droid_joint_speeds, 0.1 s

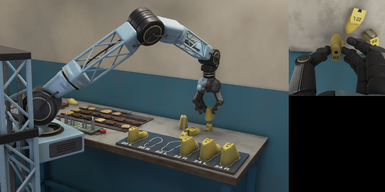R joints 37 48 41 76 -30 57 -101, 879 -177 135, 18 5 -98, -29 96 -1, 23, tips 0 -26 176, 30 34 178, 0 20 179, -30 33 178. Torso joints 454. Base. Camera -521 -1236 594, 65 72 -23, 75 -66 3

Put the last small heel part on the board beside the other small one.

[0.36, -0.48, 0.10, 0.90, 0.12, -0.41, 0.06, 0.95, 0.000, 0.000, 0.000, 0.000, 0.000, 0.000, 0.000, 0.000, 0.000, 0.000, 0.000, 0.000, 0.000, 0.000, 0.000, 0.00]
